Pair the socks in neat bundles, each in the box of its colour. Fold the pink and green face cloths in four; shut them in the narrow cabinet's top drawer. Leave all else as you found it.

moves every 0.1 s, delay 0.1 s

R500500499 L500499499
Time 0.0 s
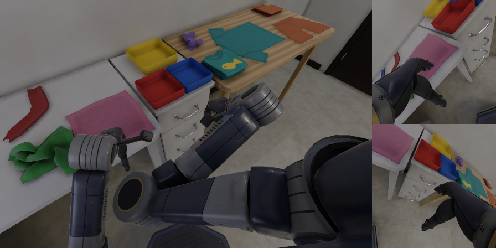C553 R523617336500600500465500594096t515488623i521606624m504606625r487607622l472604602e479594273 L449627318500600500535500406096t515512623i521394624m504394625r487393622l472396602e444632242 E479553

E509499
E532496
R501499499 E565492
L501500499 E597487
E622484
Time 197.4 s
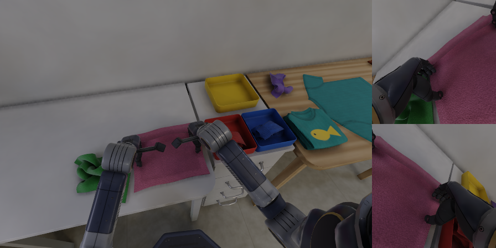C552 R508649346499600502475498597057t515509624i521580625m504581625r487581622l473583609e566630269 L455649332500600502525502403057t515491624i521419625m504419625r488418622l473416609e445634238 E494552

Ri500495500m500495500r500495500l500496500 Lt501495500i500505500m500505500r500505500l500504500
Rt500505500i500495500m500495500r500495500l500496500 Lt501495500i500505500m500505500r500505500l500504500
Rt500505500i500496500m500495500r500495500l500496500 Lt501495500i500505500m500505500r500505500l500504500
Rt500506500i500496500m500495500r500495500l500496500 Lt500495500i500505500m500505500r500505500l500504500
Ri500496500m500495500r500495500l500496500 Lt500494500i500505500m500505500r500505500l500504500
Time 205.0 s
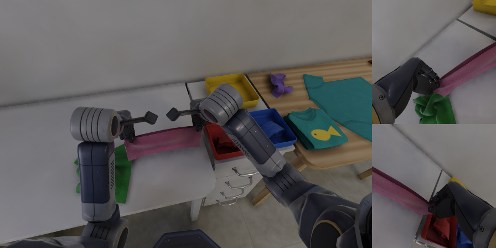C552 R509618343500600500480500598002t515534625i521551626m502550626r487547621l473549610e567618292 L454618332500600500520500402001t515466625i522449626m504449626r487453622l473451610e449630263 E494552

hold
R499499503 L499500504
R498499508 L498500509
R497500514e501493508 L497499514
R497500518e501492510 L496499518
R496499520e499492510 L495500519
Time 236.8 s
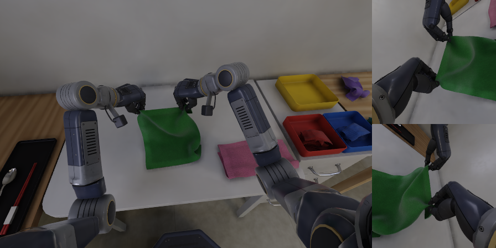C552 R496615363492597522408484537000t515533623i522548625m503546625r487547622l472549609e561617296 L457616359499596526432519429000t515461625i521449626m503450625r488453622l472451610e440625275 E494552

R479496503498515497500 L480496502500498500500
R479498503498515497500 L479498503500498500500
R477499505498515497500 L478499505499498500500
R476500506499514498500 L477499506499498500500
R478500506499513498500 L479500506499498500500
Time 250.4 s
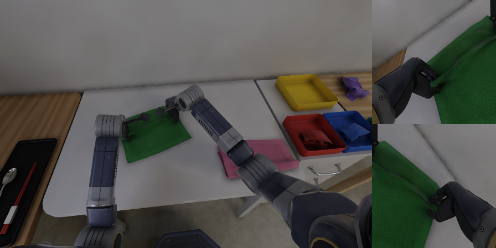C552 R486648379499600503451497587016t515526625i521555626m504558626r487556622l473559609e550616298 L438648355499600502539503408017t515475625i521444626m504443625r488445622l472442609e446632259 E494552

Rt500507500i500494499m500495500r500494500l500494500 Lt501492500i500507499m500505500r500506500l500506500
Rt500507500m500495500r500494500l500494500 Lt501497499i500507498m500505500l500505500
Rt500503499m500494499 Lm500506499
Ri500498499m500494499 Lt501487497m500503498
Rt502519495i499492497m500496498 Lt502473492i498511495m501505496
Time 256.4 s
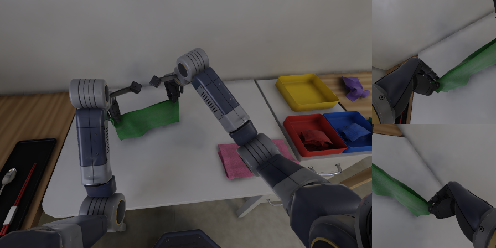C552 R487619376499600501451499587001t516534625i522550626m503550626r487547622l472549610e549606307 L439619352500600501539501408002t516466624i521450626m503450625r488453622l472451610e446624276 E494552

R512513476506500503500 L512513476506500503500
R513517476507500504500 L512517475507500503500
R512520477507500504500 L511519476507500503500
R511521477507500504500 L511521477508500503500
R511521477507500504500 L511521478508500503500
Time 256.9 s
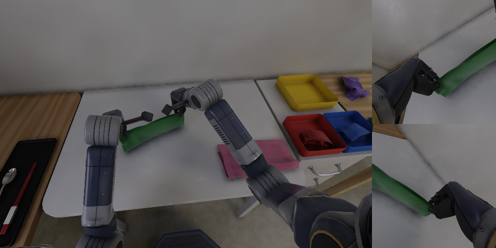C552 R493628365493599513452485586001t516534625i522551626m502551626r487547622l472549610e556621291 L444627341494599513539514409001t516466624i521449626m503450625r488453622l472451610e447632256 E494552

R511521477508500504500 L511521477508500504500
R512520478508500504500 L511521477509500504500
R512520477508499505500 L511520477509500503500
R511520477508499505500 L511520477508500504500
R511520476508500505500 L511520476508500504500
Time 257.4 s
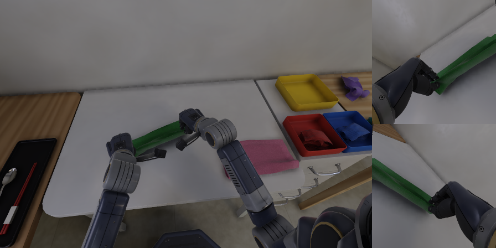C552 R499639353484595528453468582001t516535625i522551626m502551627r487547622l472549610e557633262 L450639329488595529538532413001t516466624i521449626m503449625r488453622l472451610e443633227 E494552

R512518476508500504500 L512519475509500504500
R511513478506501503500 L511513477507500503500
R510507481504501502500 L509507481504500501500
R508504485 L507503485
R506502489 L505501489
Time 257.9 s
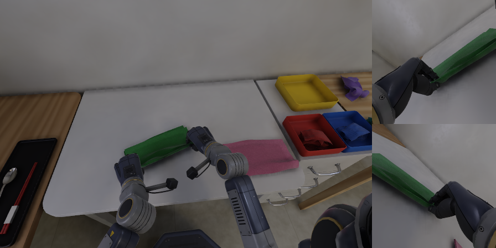C552 R504646342479590539456456578001t516535625i522552626m502552627r487547622l472549610e547632232 L456646318483590540536544417001t516466624i522449626m503449626r488453622l472451610e436627209 E494552

R503501493 L503500494
R501500497
hold
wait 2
R500499499t504537482i496477489r500501500 L500499499t504465484i497522489
Rt502525489i498488495m502496496r499508501l499506501 L501498498t502476491i498512495m501502498r499493501l498494501
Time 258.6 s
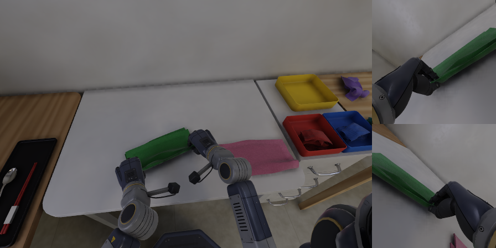C552 R505646340479590538456456578001t516535625i522552626m502552627r487547622l472549610e545631228 L457646316483590540536543417001t516466624i522449626m503449626r488453622l472451610e435626207 E494552

R501498498t500502498i499508500m501512499r499519501l498516501 L501498498t500499498i500491500m501486500r499480502l498484501
Rt499484500i500521500m500525501r499525500l500528500 Lt499516501i500477500m501474502r499471501l499477500
R501498498t499479500i499523498m501519499r500518500l501521499 L501498498t499520500i500478499m501479499r500480500l502478499
Rt500480500i498518498m501514498r502508499 Li500482499m500487499r501493498
R500498498t500492500i499507499m501504498r501506499l501505499 L501498498t500506499i500493499m500497498r501497498l502493499
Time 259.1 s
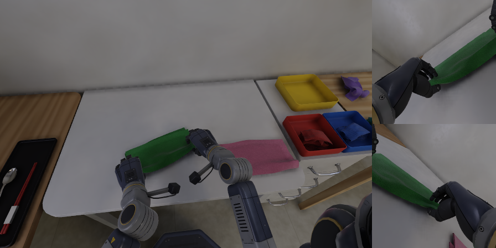C552 R506645340479590539456456578032t515524624i522570626m503572627r486571623l471574610e545631228 L457645315483590540536543417033t515477625i521430626m504427627r486426624l471428610e435626207 E494552

R500498498t500499500 Lt500501500i500498500m500499500
R500498498 L501498498
R501498499 L501497498i500501500
R501498499
R501498498 L500498499
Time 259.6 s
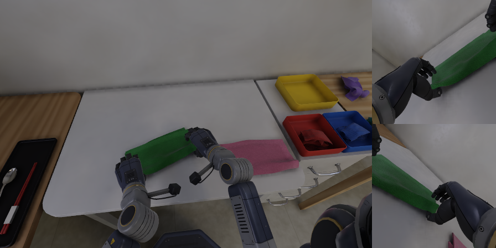C552 R506645339479590538456456578045t515517624i521577625m504577625r487577622l472579609e545631227 L458645315483590540536543417045t515483624i521423625m504423625r487423622l473421609e434626206 E494552

hold
R500499499
hold
hold
R503494492499500500500t500505500i500496500m500496500r500495500l500495500e494497494 L504495492t500508500i500491500m500492500r500491500l500491500
R506488486 L508489486499501500500t500512500i500487500m500487500r500487500l500487499
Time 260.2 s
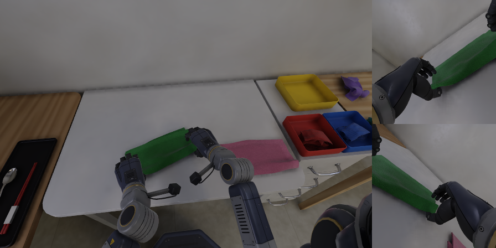C552 R506644338479590538456456579044t515517624i521577625m504576625r487577622l472579609e545631227 L458644314483590540536543417045t515483624i521424625m504423625r487423622l473421609e434626206 E494552

R507483488498500499500t500505500i500496500m500496500r500495500l500495500 L507483490497505499500m500489500
R506479494497499498500t500501500i500501500m500501500r500496500l500496500 L504479497495509499500
R506479498496500497500t500507499i500497500m500499500r500497500 L503479501495512499500
R506482499496500498500t500501500i500498500m500498500r500501500l501500500 L503481503495514498500
R506486498497500499500t500505499i500497500m500498500r500501500 L503486504495514499500
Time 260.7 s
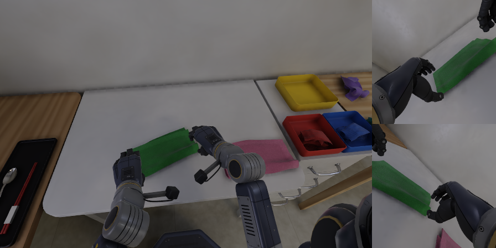C552 R510634334482592533455462581032t515525624i521572625m504573625r487569622l472571609e545631228 L461635311490593535523537410069t515495624i521411625m504411625r487411622l472408608e434626206 E494552

R507489497498500499500t500498500m500498500 L503491504496514500500
R508492497498500499500t500504500i500498500l500501500 L503494505496514500500
R509493496498500499500t500497501i500500501 L504494507496514500500
R510494495 L505496508496514501500
R511495494499500499500i500501500 L505496508497514501500
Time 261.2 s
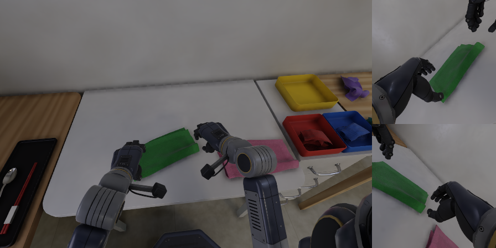C552 R514629332483594530454466582029t515525624i521570626m504570625r487571622l473573609e547633234 L463630315499596529498529404069t515495624i521411625m504411625r487411622l472408608e437629212 E494552

R512495493498500499500 L505496509497514501500
R513495493 L505497510496514501500
R513496493499500499500 L505497511496514500500
R514497493498500499500 L506497511496514500500
R513496493498500499500 L506497511496514501500
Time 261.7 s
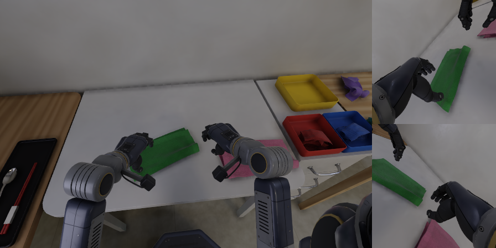C552 R521627329485595527454469583032t515523624i521570625m504570625r487571622l473573609e545633233 L466629320505598521472522407069t515495624i521411625m504411625r487411622l472408608e443633226 E494552

R514496493 L506498511496514501500
R514497493499500499500 L505499510496514501500
R513497493498500499500 L505499510496514501500
R513497494498500499500 L506499510497514501500
R513498494 L506499510498514501500
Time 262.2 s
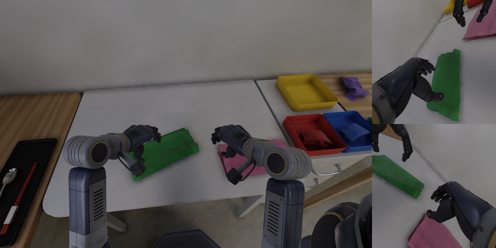C552 R529625325486596524453473584032t515523624i521570625m504570625r487571622l473573609e544633234 L470628327507599511445513418069t515495624i521411625m504411625r487411622l472408608e447634246 E494552

R514498494499500499500 L506500509498514502500
R514497494498500499500 L506501509498514502500
R514497495498500499500 L506502509498514502500
R514498495498500499500 L507502510498514502500
R514498495498500499500 L507503510498514502500
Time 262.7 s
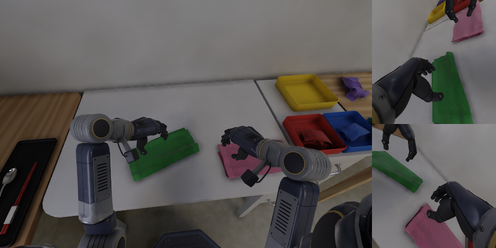C552 R537624322488597521453476585032t515523624i521570625m504570625r487571622l473573609e544633237 L473629332506600505424508436069t515495624i521411625m504411625r487411622l472408608e448632259 E494552

R514498495498500499500 L506503509499514502500
R513499495 L506503508499512502500
R511499495499500499500 L505503507499510502500
R508499497499500499500 L504502505499508501500e504495511
R505499498 L502501503499505501500
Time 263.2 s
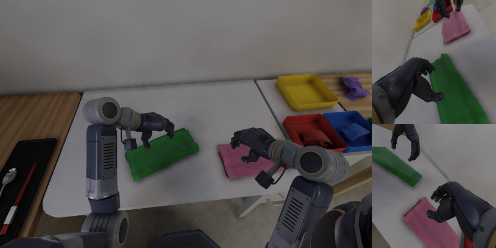C552 R543624320489598519452478585032t515523624i521570625m504570625r487571622l473573609e545634239 L476631336503600502412503453069t515495624i521411625m504411625r487411622l472408608e449629267 E494552

R503500498 L501500501
L500500500500501500500
L500500499
hold
L500500499
L502504497
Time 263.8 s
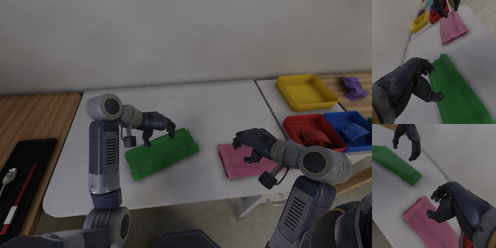C552 R544624320489598518452479585032t515523624i521570625m504570625r487571622l473573609e545634240 L476631337502600501410502456069t515495624i521411625m504411625r487411622l472408608e450628269 E494552

L503510495
R500499499 L505516494
L505520494
L503522495
L502522497
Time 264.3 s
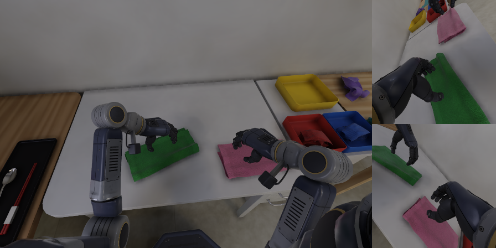C552 R544624320489598518452479585032t515523624i521570625m504570625r487571622l473573609e545634240 L478638335502600501410502456069t515495624i521411625m504411625r487411622l472408608e449630264 E494552

L501520498
L500517499
L500512499
L500508500
L500505499
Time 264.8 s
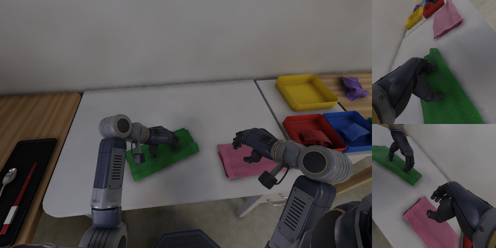C552 R544624320489598518452479585032t515523624i521570625m504570625r487571622l473573609e545634240 L479648335502600501410503456069t515495624i521411625m504411625r487411622l472408608e449632258 E494552

hold
L499505499
hold
Lt500494500i500505500m500504500r500504500l500506501
Li500506500m500505500r500505500l500508501
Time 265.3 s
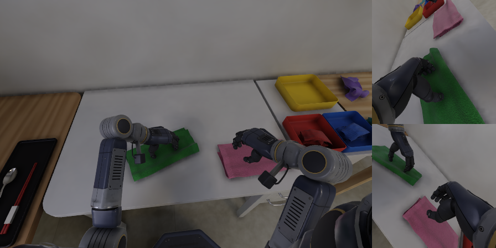C552 R544624320489598518452479585032t515523624i521570625m504570625r487571622l473573609e545634241 L479648335502600501410502456069t515496624i521411625m504411625r487411622l472408608e449632258 E494552

Lt500493500r500505500
Li500506500m500505500r500505500l500505500
Lt500493500i500505500m500505500r500505500l500505500
Li500505500m500505500r500505500l500505500
Lt500499500i500505500m500505500r500505500l500505500
